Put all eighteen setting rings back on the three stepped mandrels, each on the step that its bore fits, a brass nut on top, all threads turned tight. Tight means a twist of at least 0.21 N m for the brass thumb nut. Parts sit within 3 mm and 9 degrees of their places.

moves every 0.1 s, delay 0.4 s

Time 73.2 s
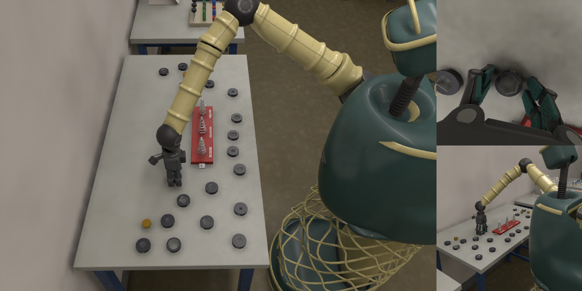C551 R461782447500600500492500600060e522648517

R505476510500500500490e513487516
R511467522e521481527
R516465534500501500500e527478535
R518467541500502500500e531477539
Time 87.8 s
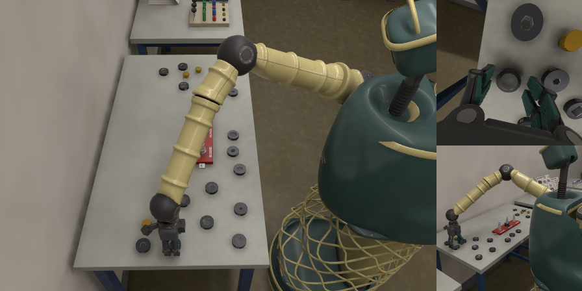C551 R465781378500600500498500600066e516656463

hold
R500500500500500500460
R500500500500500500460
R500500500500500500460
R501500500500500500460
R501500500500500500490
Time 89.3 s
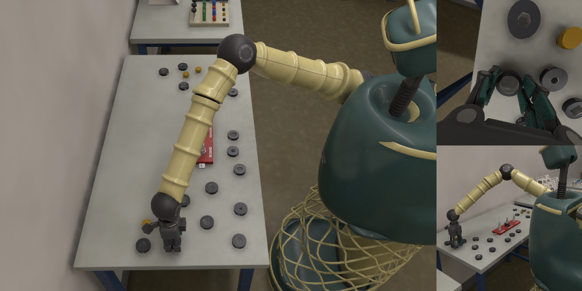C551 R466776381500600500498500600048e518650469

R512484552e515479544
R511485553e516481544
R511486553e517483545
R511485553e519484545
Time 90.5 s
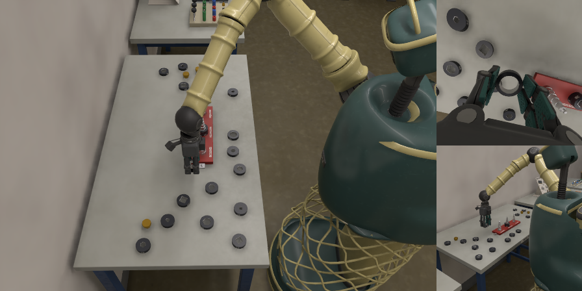C551 R481755448500600499498501600048e542626527

R507501531
R503502516
hold
hold
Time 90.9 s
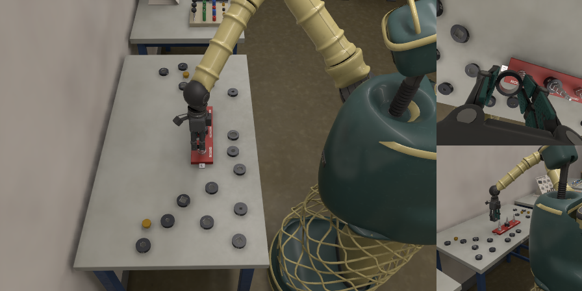C551 R486750470499600499498501600048e554625545

hold
R499512500
R498525500
R498535500e481514494
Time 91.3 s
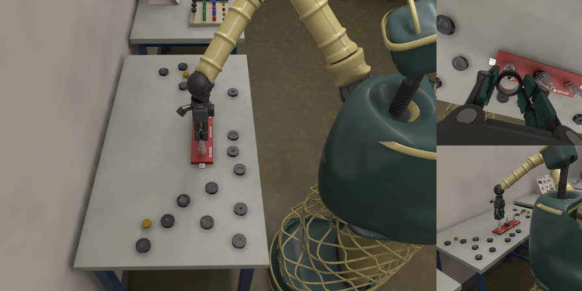C551 R488750476500600500498500600048e555625547

R499538500e480516494
R501538500e480515492
R501534499e482513491
R500525499
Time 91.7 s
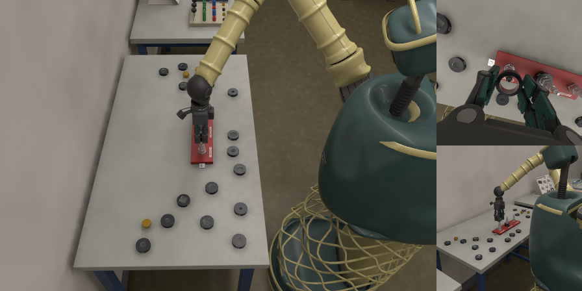C551 R487757476500600500498500600048e550628545

R500516500
R501510500
R500511500
R499506500
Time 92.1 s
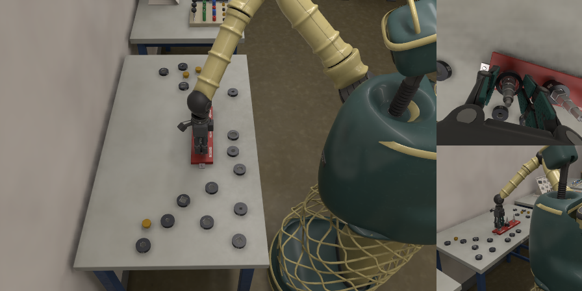C551 R487773476500600500499500600048e542634542

R500501500
hold
hold
R500502500499500500518
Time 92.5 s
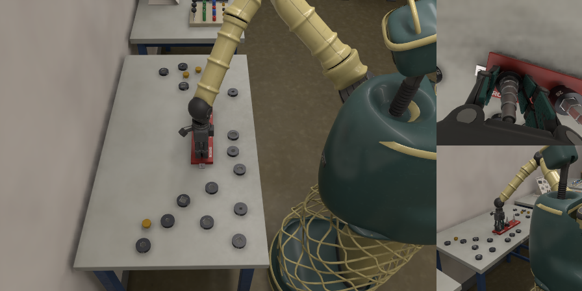C551 R487778476500600501498499600048e541635540

hold
R500501500500500500500
hold
R500493500
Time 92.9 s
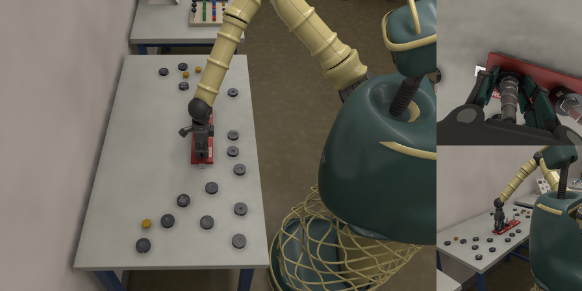C551 R487778476500600500498500600048e541635540

R500480500e510494509
R500465501e519488513
R501453501e525483514
R505452503e529481515
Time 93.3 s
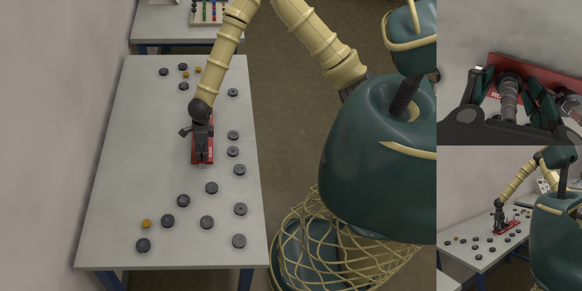C551 R487778476500600500498500600066e541634540

R511461508e529484516
R521479515e527489518
R532500522e525494521
R539515527e523498522
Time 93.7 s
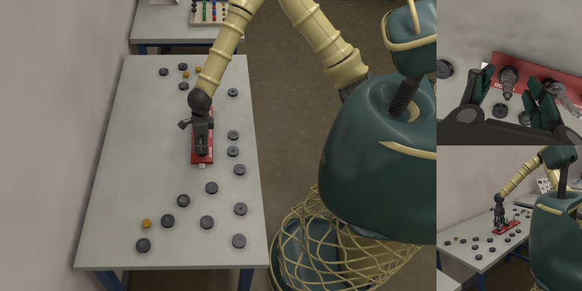C551 R487762476499600500498500600066e551628546

R541522529e521500522
R540524528e519501520
R540527527e516503518
R534527523e510504512
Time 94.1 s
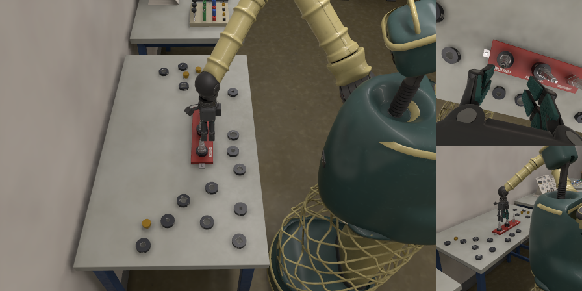C551 R498756484500600500498500600066e563625555

R523525516e501504506
R513519509
hold
hold
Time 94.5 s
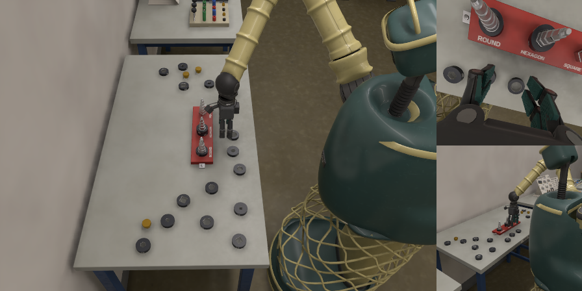C551 R516767496500600500498500600066e570626563

hold
hold
hold
hold
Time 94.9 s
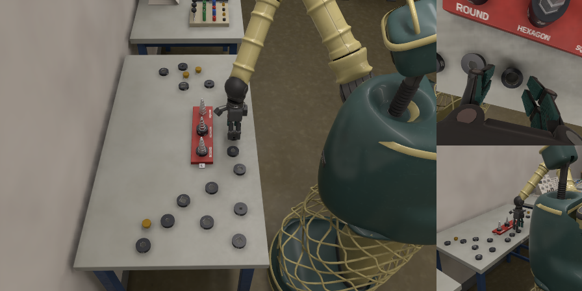C551 R520774499500600500498500600066e569627563

R500500499
hold
hold
hold
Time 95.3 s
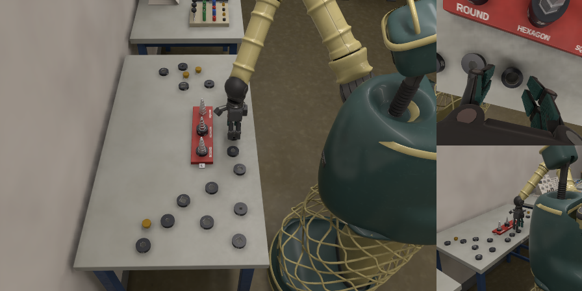C551 R520773499500600500498500600066e569627563

R500509503
R500518506
R500520505e487509499
R501517502e488508498
R501510500
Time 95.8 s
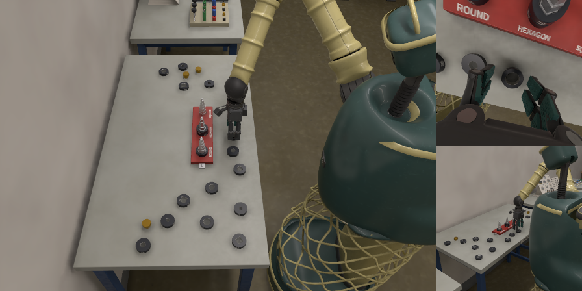C551 R520774499500600500498500600066e567627563

hold
hold
hold
R500499500500500500460
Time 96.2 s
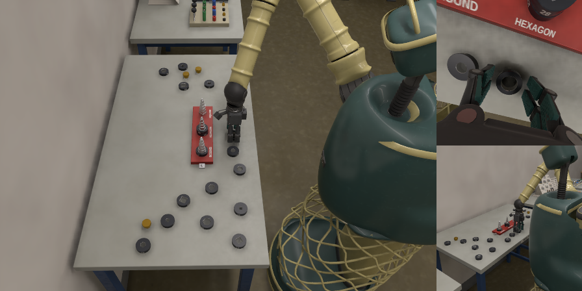C551 R520782501500600500498500600066e562630562

R500499499500500500460
R500500499500500500460
R500500500500500500460
R500500500500500500490
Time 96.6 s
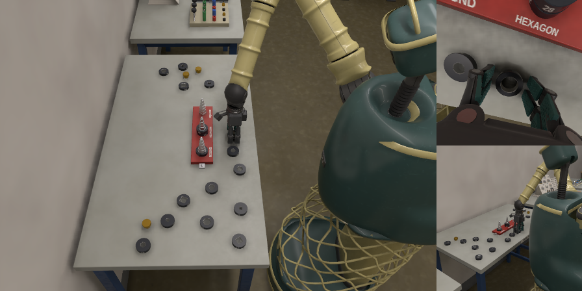C551 R520782501500600500498500600066e563630562

R500500500500500500490
R500498499500500500490
R497489498
R493477495
R485467488e512491502
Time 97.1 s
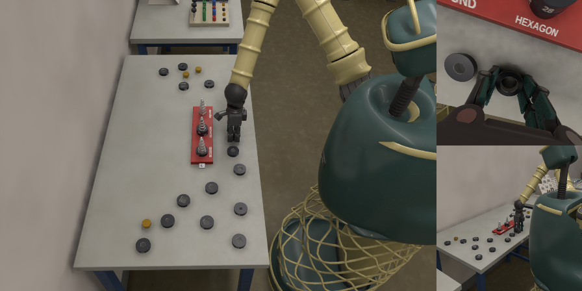C551 R520782501500600500498500600048e563630562

R476462481e507492498
R470462476e500493492
R467465475e495494488
R467466474e492495486
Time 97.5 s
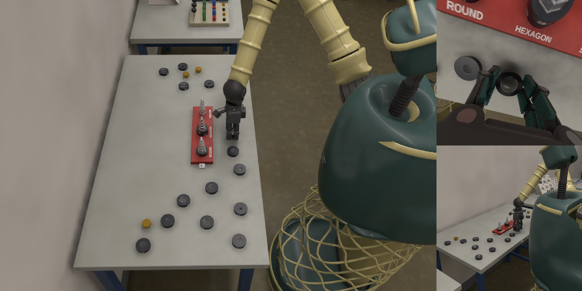C551 R517773499500600500498500600048e567627562

R467468474e490496485
R465471473e486497482
R465478473e482499480
R472493478e480503482
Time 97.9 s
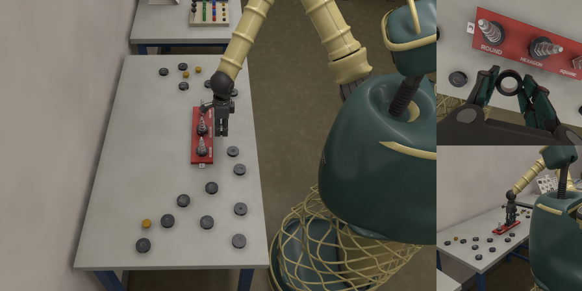C551 R503758488500600500498500600048e565624557

R482506485
R492508494
hold
hold
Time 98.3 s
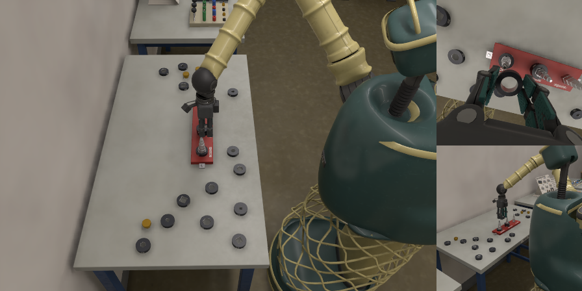C551 R489749478501600500498500600048e557624549

hold
R500500499
hold
R500505500
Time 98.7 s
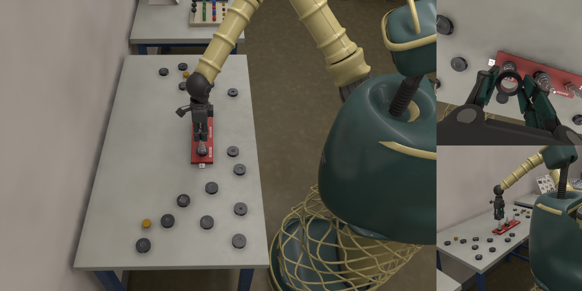C551 R487751476500600500498500600048e555625547

R501515500
R500526499
R500533499e483513494
R500534499e482514495
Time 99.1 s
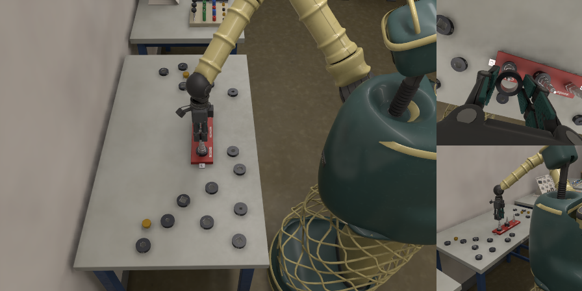C551 R487752476500600500498500600048e554625547

R501530500e484512494
R501522500
R501514500
R500510499
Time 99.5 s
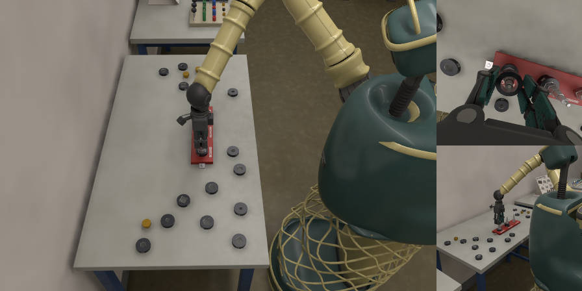C551 R487765476500600500498500600048e547630544

R500509500
R500506500
hold
hold
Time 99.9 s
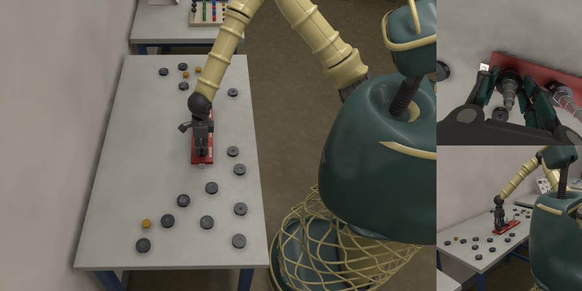C551 R487773476500600500498500600048e543633542

R500503500500500500518
hold
hold
hold
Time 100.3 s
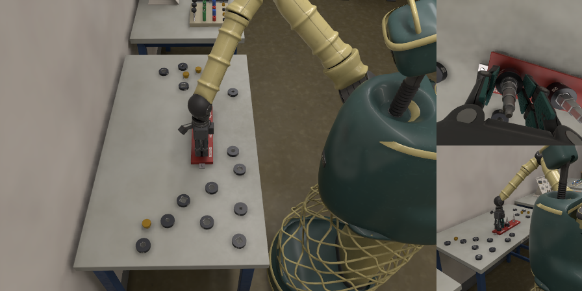C551 R487774476500600500498500600048e543633541

R500493499
R500482500
R500468499e517489510
R500456498e522486513
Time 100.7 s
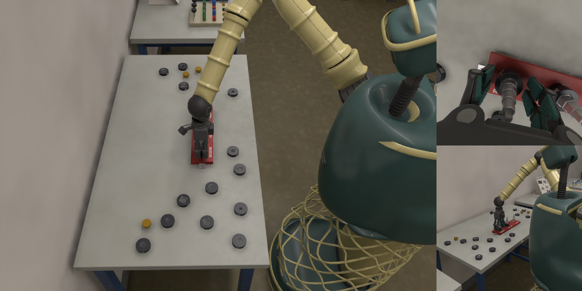C551 R487775476500600500498500600066e542633541

R501452492e522483506
R502455481e516482496
R503466467e505485483
R504480455e494488472
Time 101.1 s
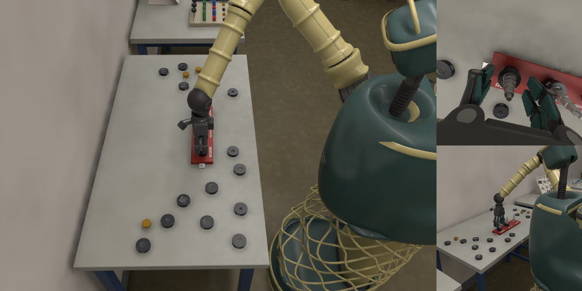C551 R487762476500600500498500600066e549629545

R505492449e487492464
R505498447e484494461
R505500447e484497461
R505500448e486498461
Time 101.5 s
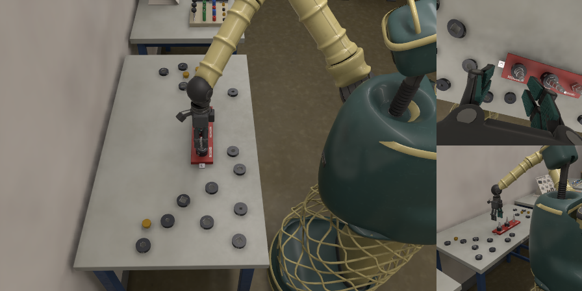C551 R488747463500600500498500600066e552622538

R505500448e487499461
R505499448e488499460
R506500447e488500460
R506500447
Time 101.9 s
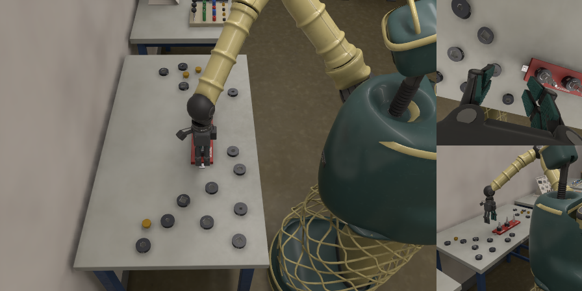C551 R490747441500600501498499600066e545620521

R505500454
R504500464
R502500477
R501499490
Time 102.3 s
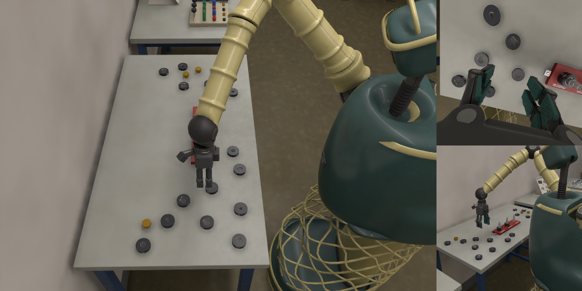C551 R492747418500600501498499600066e540620502

hold
R500500501
Re497504506
hold
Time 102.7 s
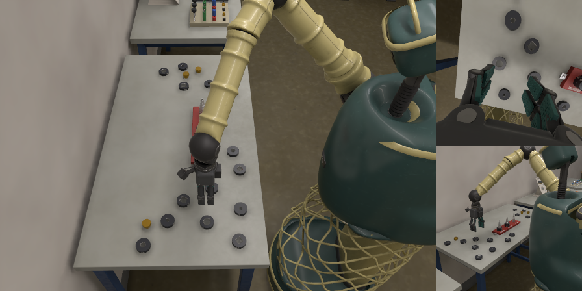C551 R493747407500600501498499600066e539620493

hold
hold
hold
R500508497500501500500
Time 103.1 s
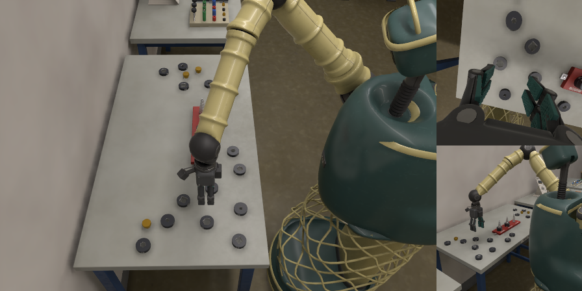C551 R493747407500600500498500600066e539621494

R500518494500503500500
R501530490500504499500
R501537487500504500500
R501540486499505500500e486516473
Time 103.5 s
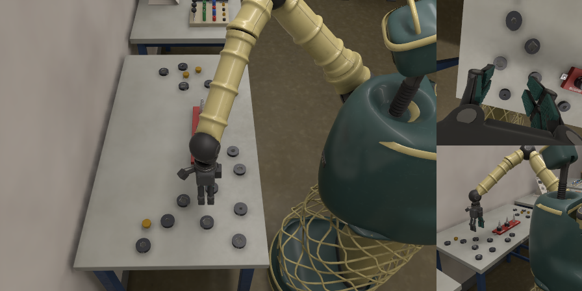C551 R493748407500600500499500600066e538621493

R502539487499505500500e486518474
R501532489500504500500e490514478
R501523493500503501500e493510483
R501511496e497504492
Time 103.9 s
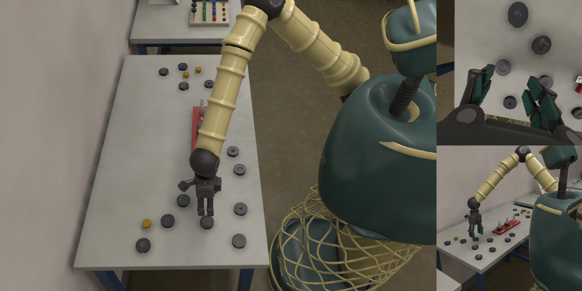C551 R493763402500600500506500600066e533627483

Re499501497
hold
hold
R499510499
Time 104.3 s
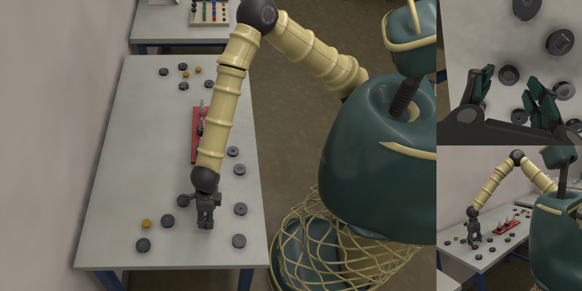C551 R494773399500600500510500599066e529631476

R498519499
R498521500
R499516500
R501509500
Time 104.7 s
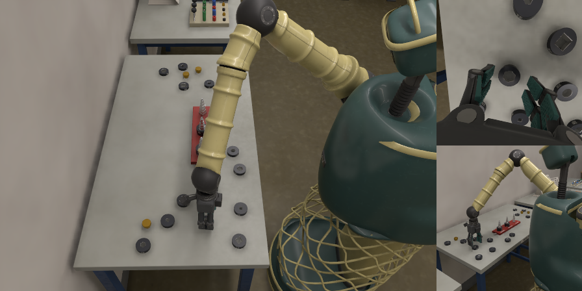C551 R493775399500600500510500599066e529632475

hold
hold
hold
hold
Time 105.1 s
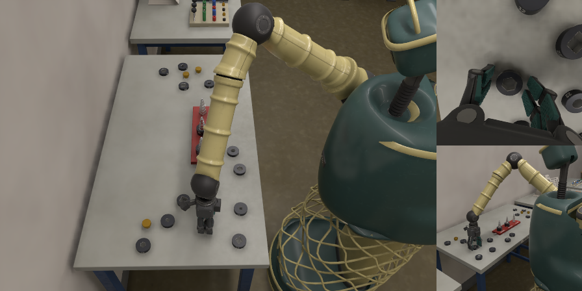C551 R493782399500600500510500600066e527636471

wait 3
R500500500500500500460
R500500500500500500460
R501500500500500500460
R501500500500500500460
R500500500500500500490
R500500500500500500490
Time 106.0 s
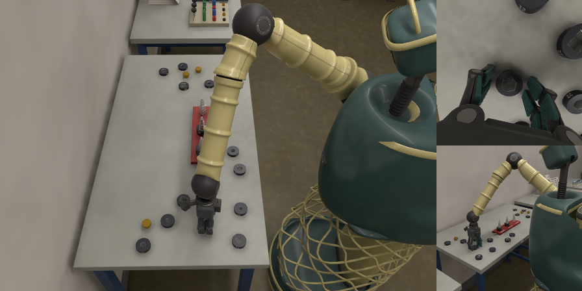C551 R493782399500600500510500599062e527635471

R500494503500500500490
R500484507
R499474517e508487526
R498470531500499500500e510484539
R496471542e512483546
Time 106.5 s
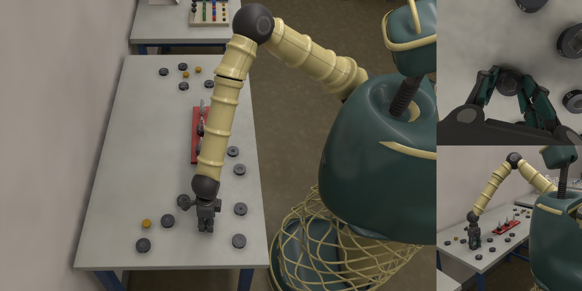C551 R493782399500600500510500600048e527635472

R496475548500498499500e513484547
R497478549e514487547
R497479549501498500500e515489547
R497479549e517490547
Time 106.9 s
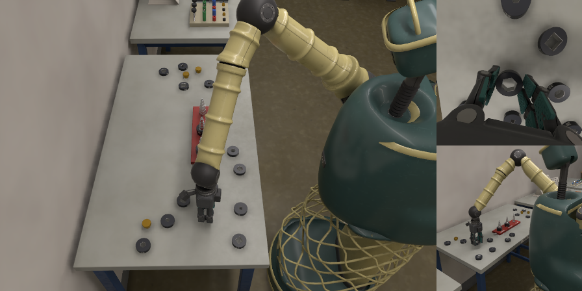C551 R493771409499600500509500600048e532628487

R496479549501498500500e518491546
R496479549e520493546
R496479549501498500500e522495546
R496481551e523497545
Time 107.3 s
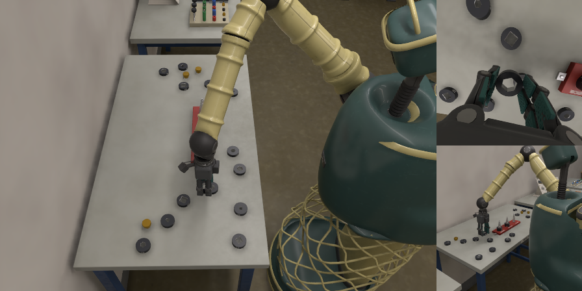C551 R491762430500600500506500600048e539623508

R496484552501498500500e522499544
R496487552e522501542
R497492552501499500500e521504540
R497495553501498500500
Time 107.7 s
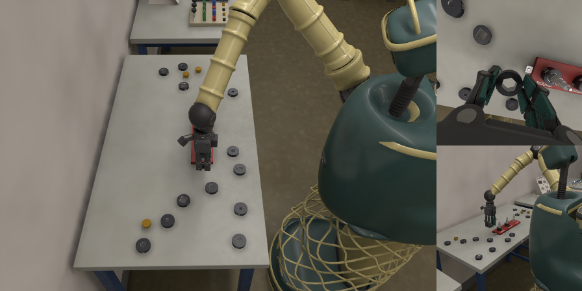C551 R490753451500600500504500600048e548620528

R496498554
R496500553e520510536
R496501553501499500500e519513536
R496504547
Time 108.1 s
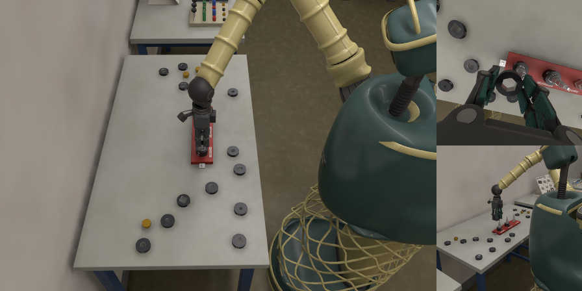C551 R489748473500600500501500600048e558622546

R497508536
R498508520
R499504507
R500500501
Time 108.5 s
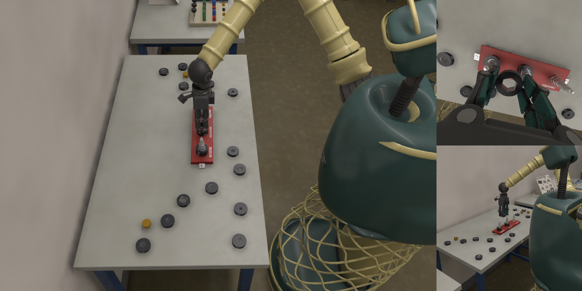C551 R488749496500600500499500600048e566627561

hold
hold
R500512499
R500525499e487510499
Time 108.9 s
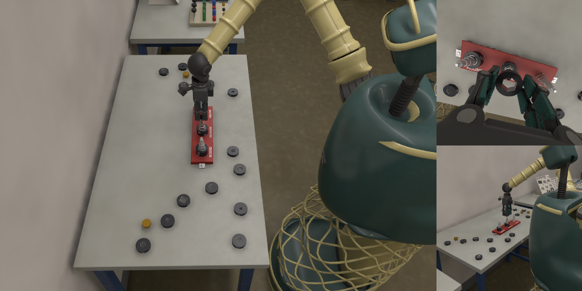C551 R487751503500600500499500600048e567628564

R500534499e482514499
R500535499
R501527500
R501516499
